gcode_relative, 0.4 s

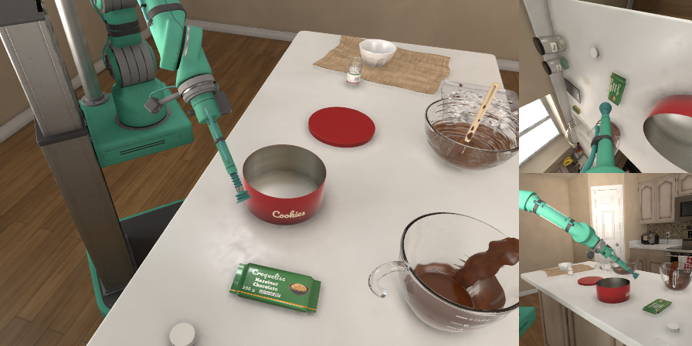R 117 -649 158, 7 -74 -66, 27 65 -71, 40. Camera -86 -1115 663, 34 68 -65, 90 -45 0

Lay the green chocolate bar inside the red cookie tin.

G91 G1 X8.6 Y-49.9 Z-41.2 A12.4 B0.9 C0.1 S40.0
